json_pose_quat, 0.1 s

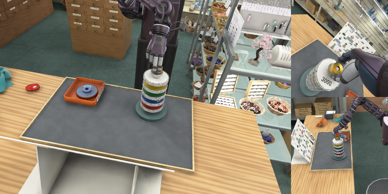R 533 29 239, -1 0 -100, 100 -6 -1, 28, tips 11 19 104, 20 60 105, 5 59 105, -8 33 50, -18 33 45. Base. Camera 1192 36 661, -75 -4 -66, -14 99 10
{"arm": {"position": [0.533, 0.029, 0.239], "rotation": [0.005, -0.728, -0.686, 0.001], "gripper": 0.028, "thumb": [0.011, 0.019, 0.104], "index": [0.020, 0.060, 0.105], "middle": [0.005, 0.059, 0.105], "ring": [-0.008, 0.033, 0.050], "little": [-0.018, 0.033, 0.045]}, "base": [0.000, 0.000, 0.000]}

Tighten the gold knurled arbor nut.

{"arm": {"position": [0.533, 0.030, 0.239], "rotation": [0.001, -0.833, -0.554, 0.000], "gripper": 0.013, "thumb": [0.016, 0.033, 0.101], "index": [0.019, 0.052, 0.104], "middle": [0.005, 0.053, 0.103], "ring": [-0.008, 0.034, 0.048], "little": [-0.017, 0.033, 0.044]}}
